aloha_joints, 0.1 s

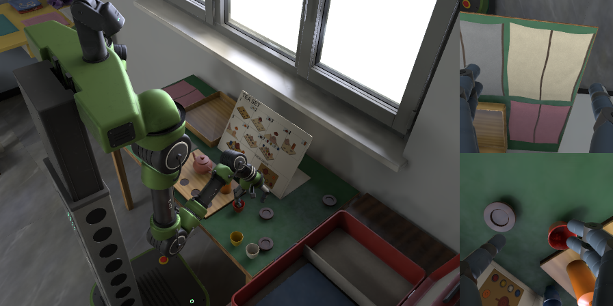R joints -14 -11 123 -26 -82 -140, 430 -182 94, -1 0 -100, -87 49 1, 74, tips 0 -46 145, 12 45 147, -12 45 147. L joints 60 11 123 -22 -99 -155, 267 622 224, 0 0 -100, -9 100 0, 126, tips 0 75 145, 12 -74 147, -12 -74 147. Torso joints 595. Base. Camera -243 -979 1338, 42 59 -69, 81 -58 0
[1.043, 0.196, 2.147, -0.383, -1.731, -2.710, 1.00, 0.000, 0.075, 0.145, 0.012, -0.074, 0.147, -0.012, -0.074, 0.147, -0.242, -0.188, 2.153, -0.457, -1.438, -2.445, 0.59, 0.000, -0.046, 0.145, 0.012, 0.045, 0.147, -0.012, 0.045, 0.147, 0.595, 0.000, 0.000, 0.000]

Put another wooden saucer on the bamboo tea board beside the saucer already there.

[1.044, 0.195, 2.148, -0.382, -1.730, -2.710, 1.00, 0.000, 0.075, 0.145, 0.012, -0.074, 0.147, -0.012, -0.074, 0.147, -0.123, -0.104, 2.034, -0.404, -1.354, -2.532, 0.60, 0.000, -0.047, 0.145, 0.012, 0.045, 0.147, -0.012, 0.045, 0.147, 0.595, 0.000, 0.000, 0.000]
